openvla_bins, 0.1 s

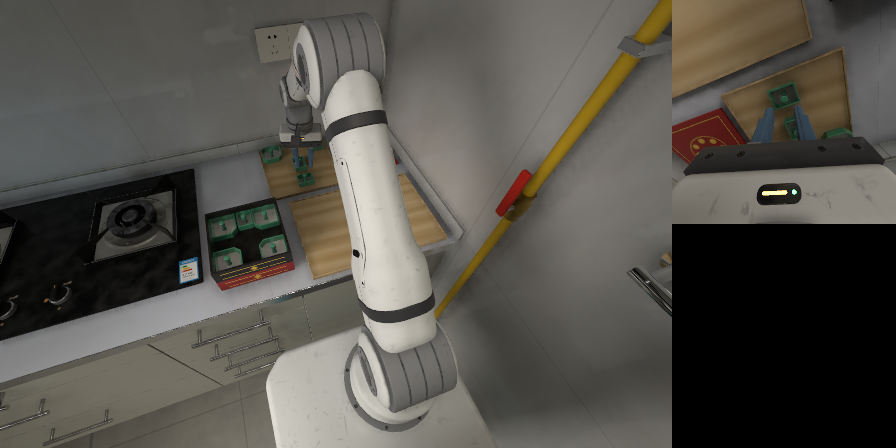R -95 -183 892, -1 59 80, -100 4 -4, 28. Base. Camera 688, 0 -60 -80

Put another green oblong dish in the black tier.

128 130 129 128 127 127 66 128 128 128
